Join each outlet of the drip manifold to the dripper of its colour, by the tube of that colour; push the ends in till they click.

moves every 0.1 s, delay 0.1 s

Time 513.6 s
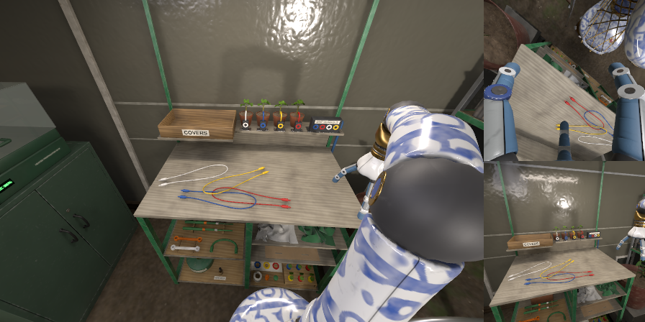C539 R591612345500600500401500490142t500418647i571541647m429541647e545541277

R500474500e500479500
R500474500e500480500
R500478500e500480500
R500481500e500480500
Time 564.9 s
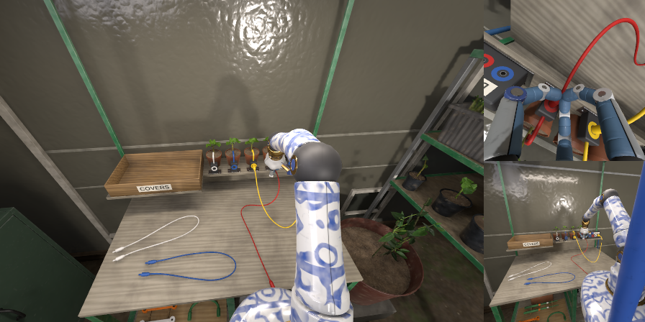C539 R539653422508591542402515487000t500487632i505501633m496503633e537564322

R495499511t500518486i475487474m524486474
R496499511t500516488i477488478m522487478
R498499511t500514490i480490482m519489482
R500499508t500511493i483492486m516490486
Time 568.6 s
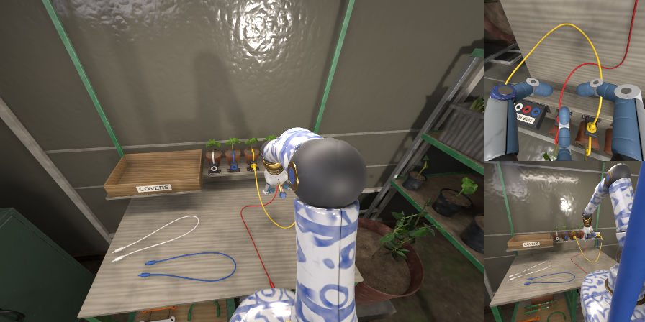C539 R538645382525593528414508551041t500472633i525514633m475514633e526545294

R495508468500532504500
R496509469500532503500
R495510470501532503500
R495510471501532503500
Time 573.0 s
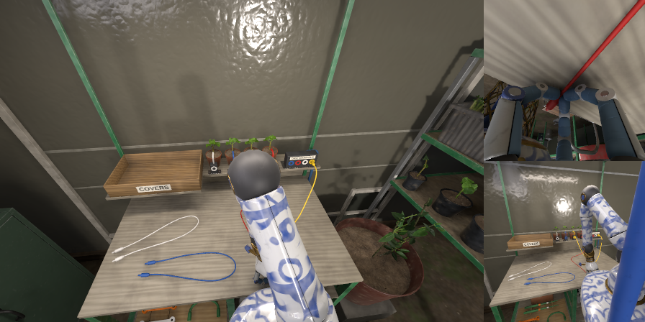C539 R527702318520596483593486534004t500484633i507503635m495503635e505562312

Rt500506497i492496494m508495493
Rt500513492i483491484m518490483
Rt500520486i476487474m525486472
Rt500520484i474487471m526485469
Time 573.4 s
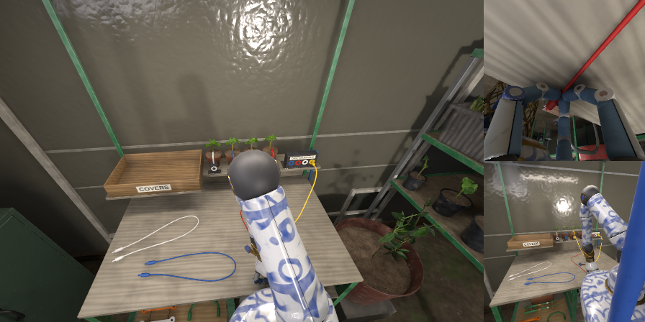C539 R527702318520596483593486534000t500486632i506502633m496502634e505562312

R500500499t500519485i474487472m526486470
R500498499m525486471
R500494500t500517487i476487475m524487474
R499490501t500514490i479489481m520489480
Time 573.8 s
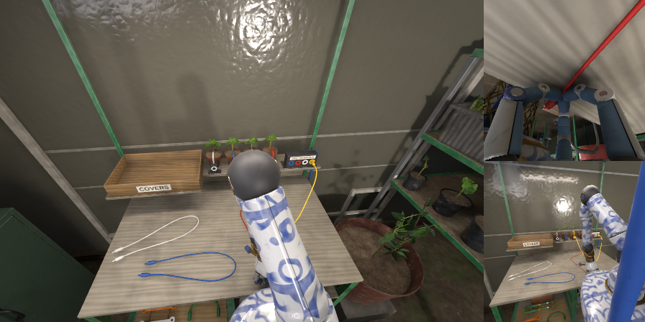C539 R527701318520596483593486534000t500487632i506502633m496501633e505561311

R499487501t500510494i483492487m516491486
R499482501t500509495i485493489m515492488
R498476501t500509494i485493488
R497471502m515492487
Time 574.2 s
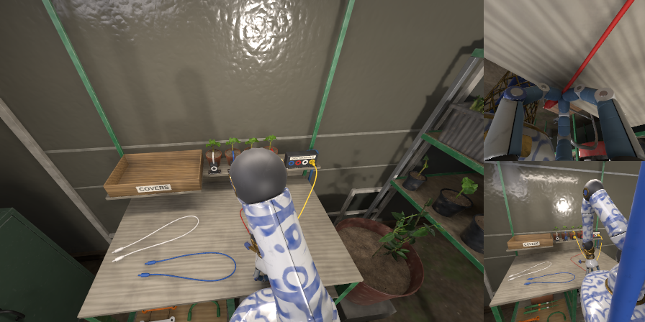C539 R527693319520596483593486534000t500486633i506502634m496502634e507555303

R498471502500501500500t500512492i482491485m517491484
R499481501t500514491i480490482m520489481
Rt500515489i478489479m522488478
Ri479489480m521488479
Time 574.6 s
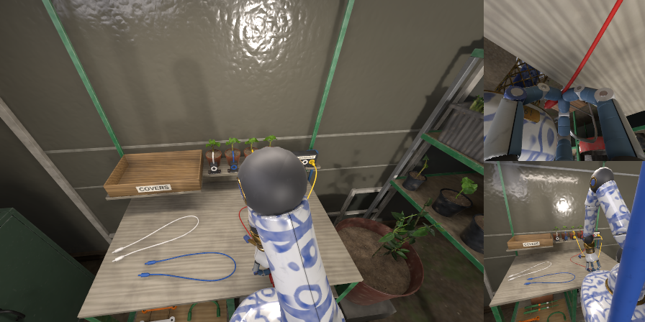C539 R526685319520597483593486533000t500487633i506502634m496502634e510550296

R500500501t500511493i483491486m517491485
Rt500509494i485492488m515492487
R500498500t500511493i483492486m516491485
R500489501t500512492i482491485m517491484
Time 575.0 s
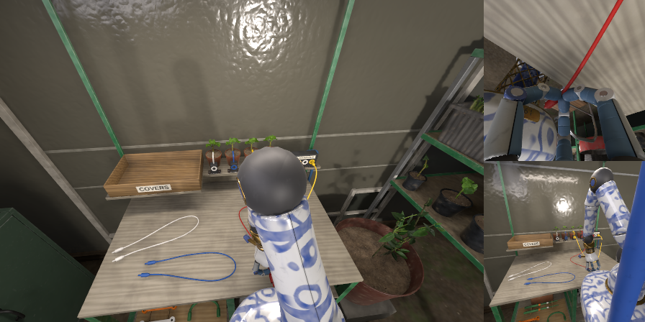C539 R526684319520596483593486533000t500486633i506502634m496502634e510550296

R501479502500499500500
R503470505500494501500
R506463509499488501500t500513491i481490483m519490482
R510462514498479502500t500515489i478489479m521488478
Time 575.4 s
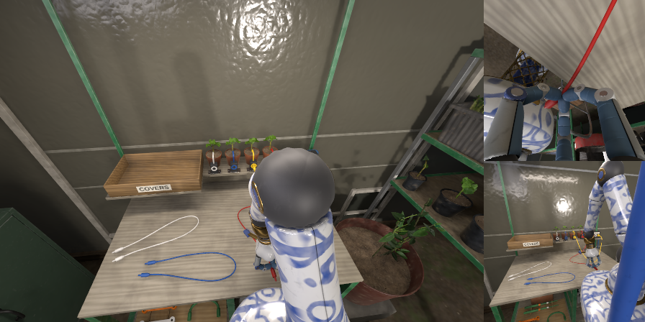C539 R528672322521597485590487541000t500487633i506502634m496502634e518544285

R513464520497472503500t500517487i476487475m524487474
R515469523496468502500t500519485i474486472m526486470
R515473525496466502500t500521483i472485468m528485466
R515477526496466502500t500523480i470484464m529484462
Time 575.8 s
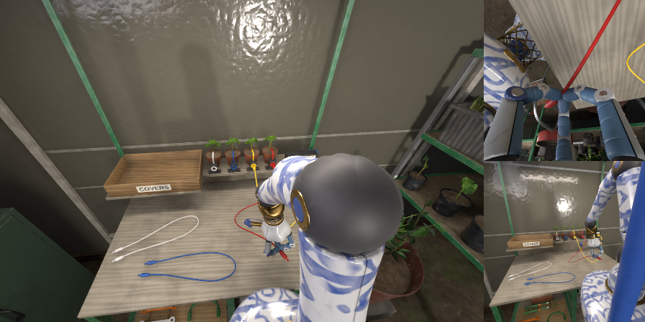C539 R534657331522597490562494578000t500487633i506502634m496501634e526540279

R516481525496467501500
R516485526496466500500
R516487526496466500500
R516488526496466500500m530484462
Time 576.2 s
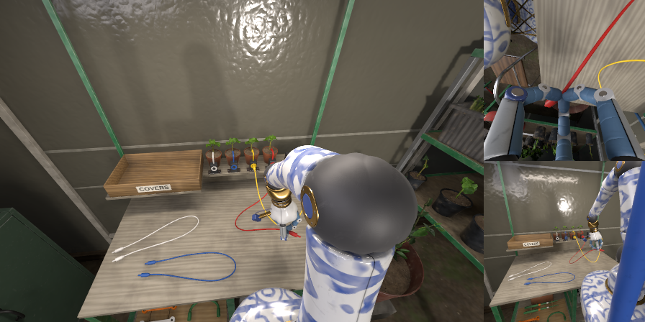C539 R541650343524597496517500599000t500488632i506502634m496501634e527541280

R516489526496466499500
R515491527496466499500
R515493527497466498500
R516494526497466497500
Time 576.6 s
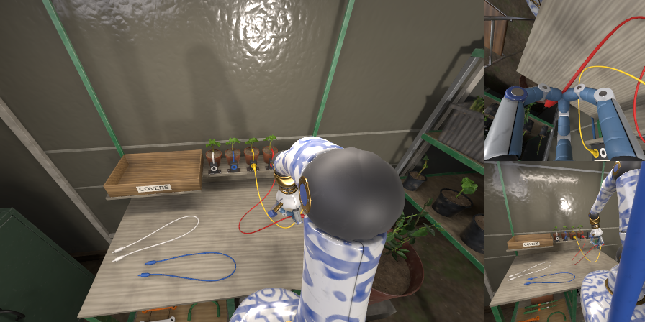C539 R548646355526597503466506594000t500488632i506502634m496501634e528542284

R516494526497466497500
R516495528497465497500
R516497529498465497500
R517498529498466496500
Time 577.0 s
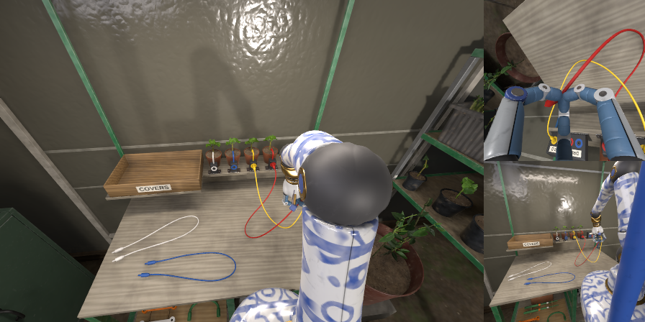C539 R555644367526596512424513564000t500488632i506502634m496501634e529543289

R517498529499467496500
R517500531499466496500
R517501533500466496500
R518503536501467496500
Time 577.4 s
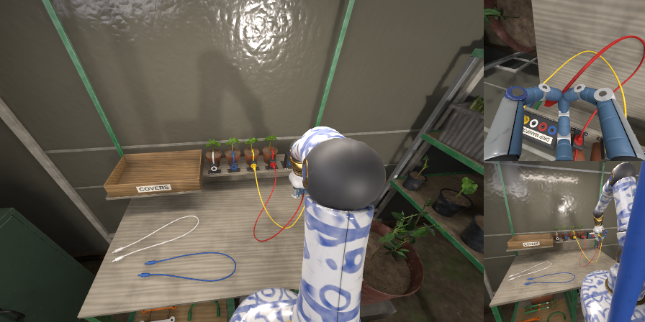C539 R563644381523595523404519518000t500488632i506502634m496501634e534546296

R518506538501469496500
R518509541501474496500
R516512543502480497500
R512515537501489499500
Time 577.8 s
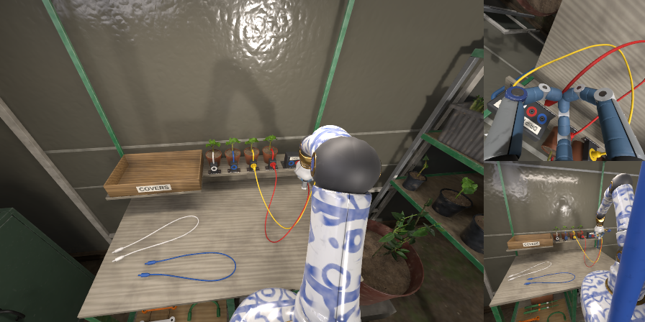C539 R570648399517593531405524481000t500488632i506502634m496501634e542553308

R508516531
R503514522501500500500
R500510512
R499504505t500521482i471484467m529484465
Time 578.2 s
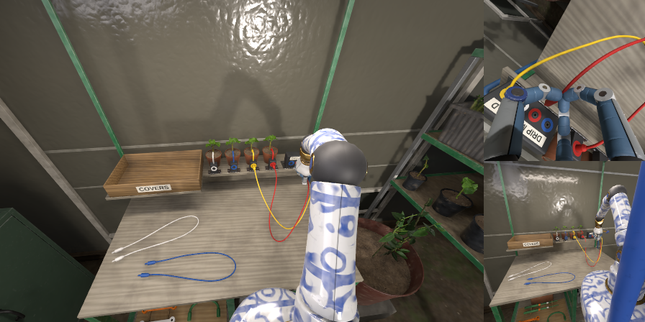C539 R572654409516593532406524478000t500488632i506502634m496501634e544561317

Rt500518486i474486473m526486472
Rt500515489i478488479m522488478
Rt500511492i482491485m518491484
R500499501
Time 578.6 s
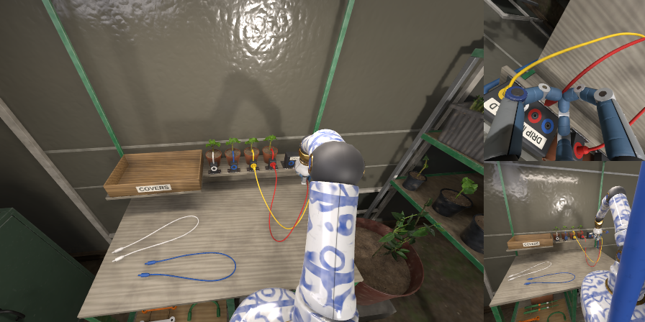C539 R572654409516593532406524478000t500487633i506502634m496501634e544561317

R500495509501497499500
R500491516502495499500m518490483
R501492518502494499500
R501496515501495499500
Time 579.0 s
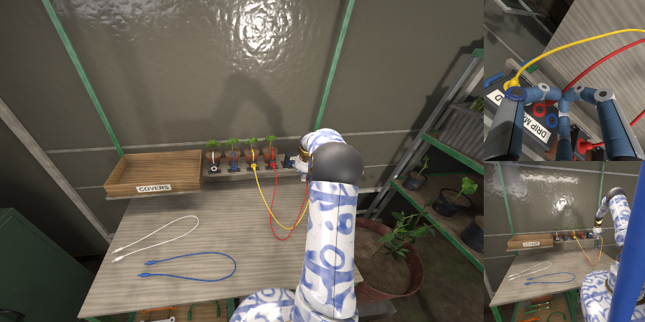C539 R573651415516592535407526473000t500487633i506502634m496501635e546563319

R499500512
R497502510
R497503507
R498503505
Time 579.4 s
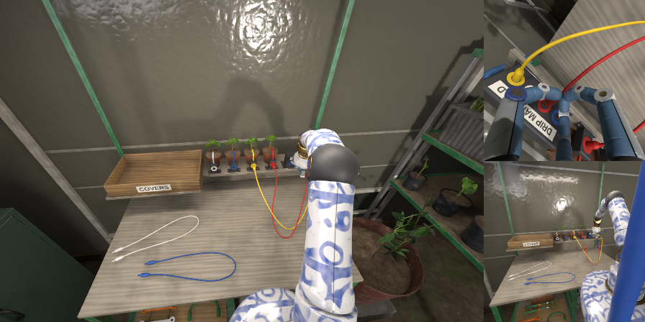C539 R572652419515592535408526471000t500487633i506502634m496501635e546566322

R499502505501500500500
R499501504
R499500503504499500500
R499500503508498501500t500513490i480490482m520489481
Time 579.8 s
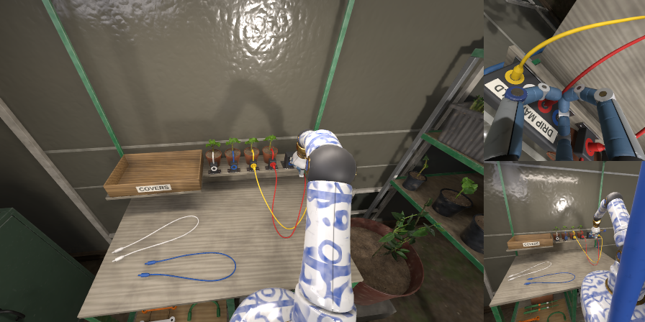C539 R572653421515591538408527471000t500487633i506502634m496501635e546566322

R500499503509498501500t500516488i478488478m522488477
R500498503508498501500t500518486i475487474m525487473
R499499505505499501500t500520484i473485471m527485469
R498500508502499500500t500522482i471484467m528484465
